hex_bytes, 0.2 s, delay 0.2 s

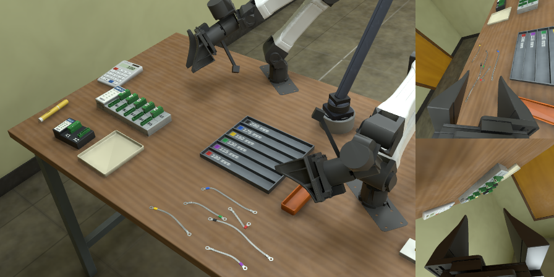R -109 764 1283, -84 37 -39, 29 -31 -91, 75. L 119 732 768, -89 44 13, 40 58 72, 62. Camera 878, -5 64 77, 100 8 0

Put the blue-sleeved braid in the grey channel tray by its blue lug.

80080080080080080000084D7E79406F57EDB63851
